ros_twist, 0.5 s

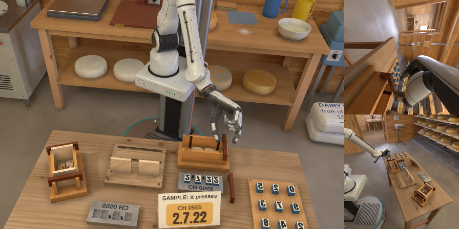R 440 483 133, 70 31 -64, -37 93 5, 25, tips 21 34 176, 22 98 178, 9 62 98, -14 58 88, -31 56 79. Base. Camera 1403 645 1074, -69 -29 -66, -44 90 6

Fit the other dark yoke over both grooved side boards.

twist: {linear: {x: 0.000, y: 0.001, z: 0.017}, angular: {x: 0.00, y: 0.00, z: 0.00}}
gripper: {position: 0.023}
thumb: {thumb_x: 0.000, thumb_y: 0.006, thumb_z: 0.000}
index: {index_x: 0.000, index_y: 0.000, index_z: 0.000}
middle: {middle_x: 0.001, middle_y: 0.000, middle_z: 0.011}
ring: {ring_x: 0.000, ring_y: -0.002, ring_z: 0.010}
little: {little_x: 0.000, little_y: -0.002, little_z: 0.007}
cmd_vel: {linear: {x: 0.000, y: 0.000}, angular: {z: 0.000}}
